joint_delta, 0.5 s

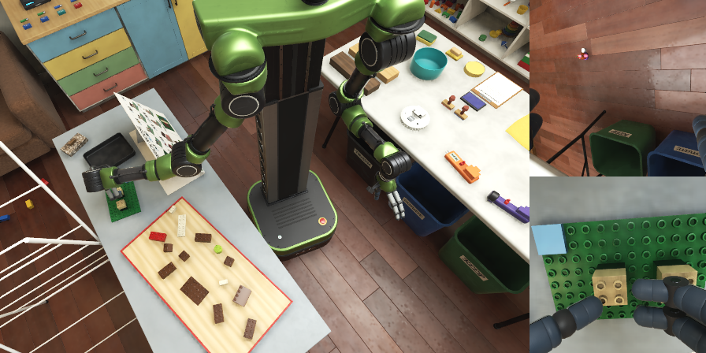R joints 102 31 57 -40 -78 -100, -110 -781 844, -2 -1 -100, 100 7 -2, 22, tips 0 -20 129, 12 19 131, -12 19 130. L joints 3 -24 126 0 -109 0, 369 235 873, 55 3 -84, -83 -4 -55, 126, tips 0 75 145, 12 -74 147, -12 -73 147. Torso joints 680. Base. Camera 709 -360 2107, -46 13 -88, 34 94 -3

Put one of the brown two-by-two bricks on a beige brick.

R398312830511382416499t500501500i500500500m500499500 L499500500500500501500 B500500500
